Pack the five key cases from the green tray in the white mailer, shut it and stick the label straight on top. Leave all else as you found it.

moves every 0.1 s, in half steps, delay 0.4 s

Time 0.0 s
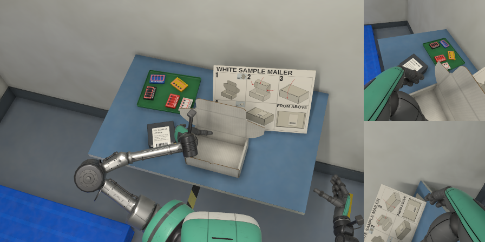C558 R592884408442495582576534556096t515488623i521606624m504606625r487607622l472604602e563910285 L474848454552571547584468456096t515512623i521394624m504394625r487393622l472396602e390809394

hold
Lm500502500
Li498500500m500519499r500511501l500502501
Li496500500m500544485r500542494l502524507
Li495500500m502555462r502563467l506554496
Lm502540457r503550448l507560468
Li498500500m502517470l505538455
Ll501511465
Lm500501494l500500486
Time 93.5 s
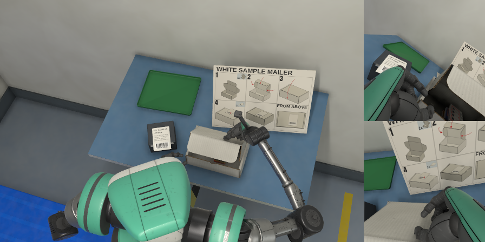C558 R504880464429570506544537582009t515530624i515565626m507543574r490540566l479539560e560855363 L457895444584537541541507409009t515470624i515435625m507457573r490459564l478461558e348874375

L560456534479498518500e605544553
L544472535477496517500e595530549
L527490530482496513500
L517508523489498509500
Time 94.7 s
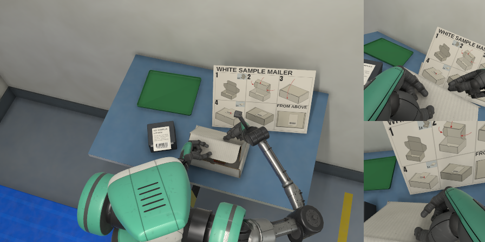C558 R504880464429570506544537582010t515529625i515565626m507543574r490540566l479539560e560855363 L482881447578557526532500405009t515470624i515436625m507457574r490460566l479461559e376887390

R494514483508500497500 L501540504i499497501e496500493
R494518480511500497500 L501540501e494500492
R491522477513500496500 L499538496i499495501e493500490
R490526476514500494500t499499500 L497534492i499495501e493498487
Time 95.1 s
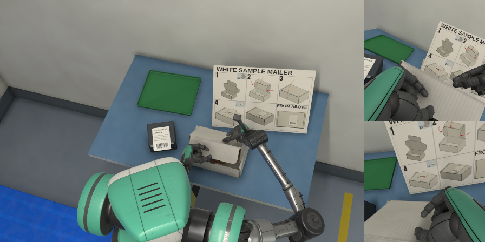C558 R503881462430571508544535583010t515529625i515565626m507543574r490540566l479539560e561855361 L482888447578557526532500405008t515470624i516437625m507457574r490460566l479461559e374887388

R490528476513500496500 L496530490i499494501e493498487
R491528477513498496500 L494522489499498499500e491498489
R494534480514500494500 L479508485496496499500i499494501e479496485
R491540480514500494500t498496501 L463496480493494496500
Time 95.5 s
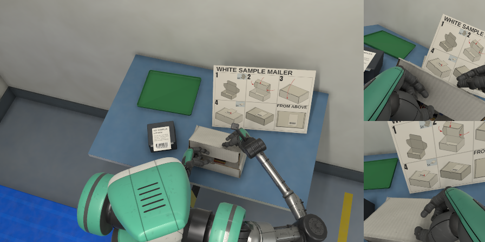C558 R502885458432572513545527585009t515530624i515565626m507543574r490540566l479539560e562855355 L482897447578557526532500405008t515470624i516439625m507457574r490460566l479461559e373887386

R493542482517500494500t497495501 L458494486484488490500i499495501
R494542483517500494500 L462496496477482486500i500499500
R496538487514500494500t497495501 L467498502473478482500i500503499
R496534490513500496500e493510482 L470500504473478482500
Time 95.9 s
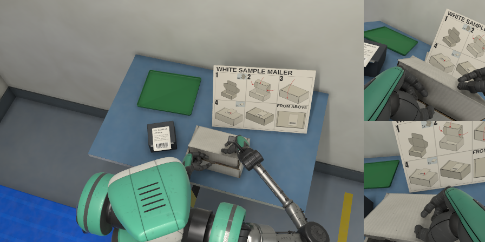C558 R501890454435573520546517587007t516532624i515565626m507543574r490540566l479539560e563856348 L480902444578557526533499405009t515470624i515436625m507457574r490460566l479461559e370887383

R497530494510500496500e493510487 L472500506473478482500i500502500
R499528496506500497500 L473500507473478482500
R500516500 L475502506473478482500
Rt499500500 L473502507473478482500
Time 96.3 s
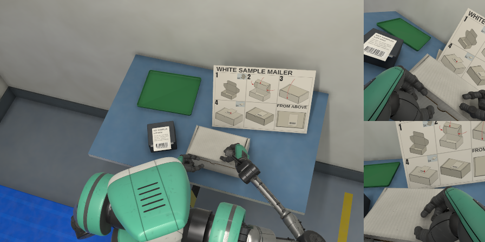C558 R499899451437573528546505589009t515529624i515565626m507543574r490540566l479539560e561859342 L472901443580553528542483411010t515470624i515433626m507457574r490460566l479461559e366885378

R500506500 L473502507474478480500e499500484
Ri499499500 L473504510474478480500
Rt499501499 L472506509474478480500
L473504507474478477500
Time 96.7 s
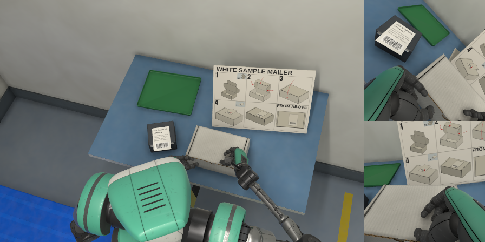C558 R499903451439572532546500589011t514527625i515565626m507543574r490540566l479539560e560860340 L467901444582549531551463422010t515470624i515435626m507457574r490460566l479461559e366886373

Rt500502499 L473506507474478477500
L472508509476478479500
Rt501501500 L472508509476478479500
Ri499499499 L473508507477478477500
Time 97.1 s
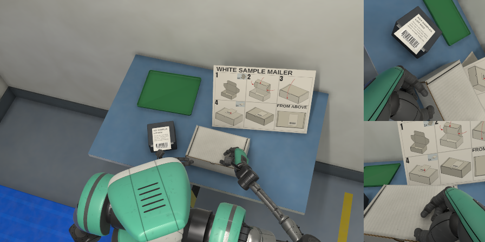C558 R499903451439572532546500589011t514527625i515565626m507543574r490540566l479539560e560861340 L461902446583542536556440442010t515470624i515435626m507457574r490460566l479461559e366885369

L472508509479480476500e515498462
L470508507479480476500e521498456
L469508506476478476500e517496463
L470508504476478476500e497492483
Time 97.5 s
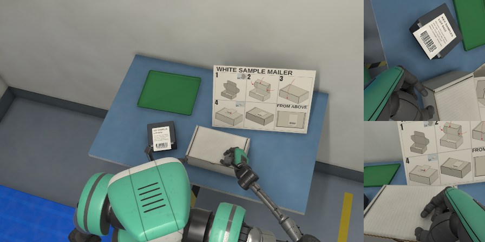C558 R499903451439572532546499589009t514529624i515564626m507543574r490540566l479539560e560861340 L455903448583536543552423464010t515470624i515435626m507457574r490460566l479461559e367885364

L472510506479478476500e489492489
L469510506479480476500e494494486
L469508506477480475500e504496482
Ri499500500 L469506506477480475500e507496482
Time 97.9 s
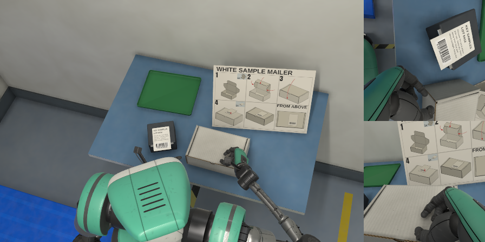C558 R499903451439572532546499589009t515529624i515564625m507543574r490540566l479539560e560861340 L448905449581529550542410485010t515470624i515435626m507457574r490460566l479461559e370885356

L469508506477478477500e507496484
L470508507477480477500
L473510507479480476500
Ri499500501 L477510509480482477500
